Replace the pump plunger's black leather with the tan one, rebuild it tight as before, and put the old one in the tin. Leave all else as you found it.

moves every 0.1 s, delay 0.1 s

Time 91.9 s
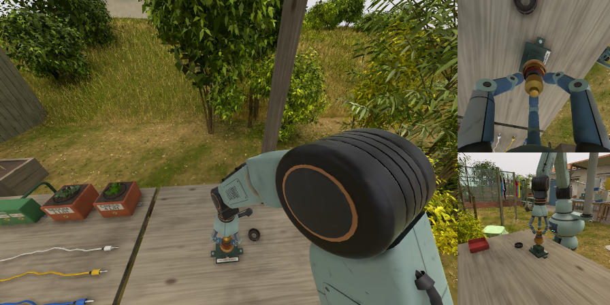C537 R501659322500600500495500400039t500472646i524514646m476514647e531532272

R500500500500469500500
R500500500500484500500
R500500500500495500500
hold
hold
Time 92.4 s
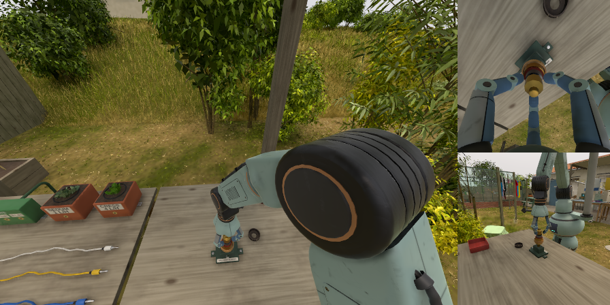C537 R501659322500600500533500406039t500472646i524514646m476514647e531532272

Rt500504500i496498500m504497500
hold
Rt500504500i496498500m505498500
Rt500504500i496498500m505498500
Rt500504500i496498500m505498500
Rt500501500i499499500m502499499
Rt500504498i493496497m507496496
Rt500509496i488493494m513493493
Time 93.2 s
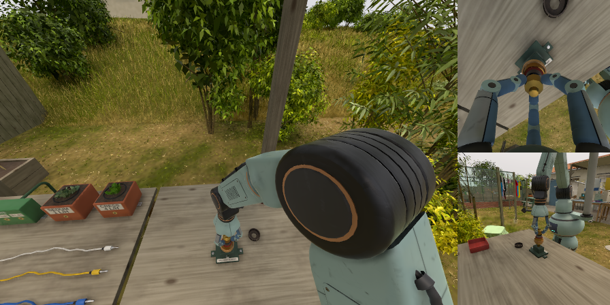C537 R501659321500600500533500406028t500478646i519511647m481511647e531532272

Rt500512495i484491492m516491492
Rt500511495i485492492
R500500500500504500500
R500501500500512500500
R500501500500525500500t500507497i490495495m510494495
R500500500500541500500
R500500500500550500500
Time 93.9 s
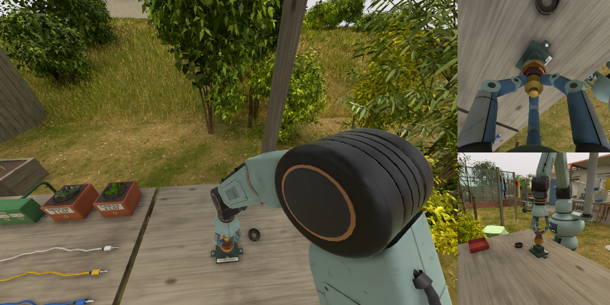C537 R501660322500600500514500401027t500479646i519510646m482511646e531532273

R500501500500554500500i489495495m511493495
R500500500500554500500t500509496i487494494m512492494
R500500500500554500500t500510496i486493493m514491493
R500500500500555500500i485493493
R500500500500554500500
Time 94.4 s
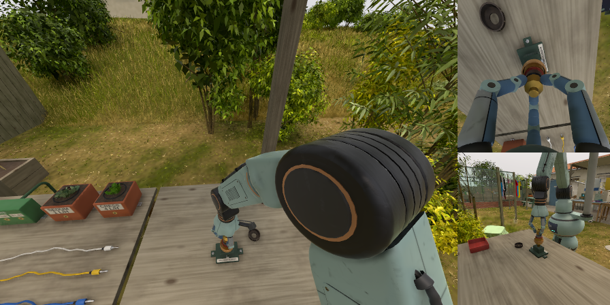C537 R501660321500600501425500433027t500479646i519510646m481511646e531532272

R500500500499554500500
R500500500499555500500
R500500500500554500500
R500500500500554500500
R500500500500554500500
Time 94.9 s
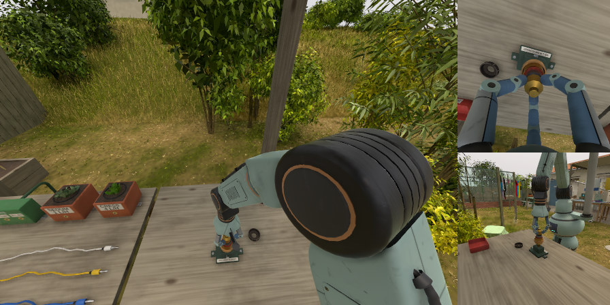C537 R501660321500600500408500538026t500479646i518510646m481510646e531532272

R500500500500554500500
R500500500500554500500
R500500500500554500500
R500500500500554500500
R500500500500554500500
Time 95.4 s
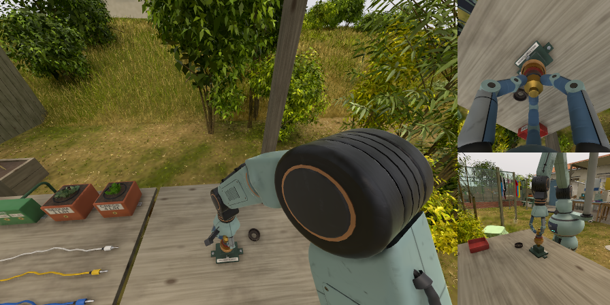C537 R501660321500600500474500596026t500479646i518511646m481510646e531532272

R500500500500555500500
R500500500500555500500
R500500500500554500500
R500500500500554500500
R500500500500554500500
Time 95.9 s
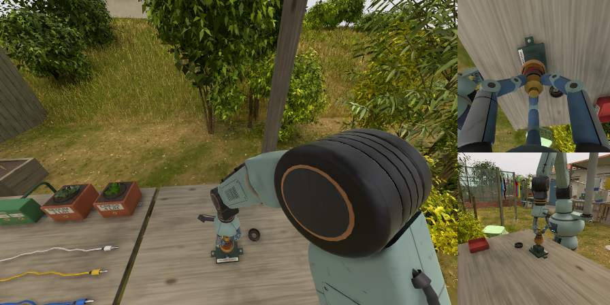C537 R501660321500600500568500573026t500479646i518511646m481510646e531532273

R500499500500554500500
R500499500500549500500
R500500500500537500500
R500500500500523500500
R500499500500510500500
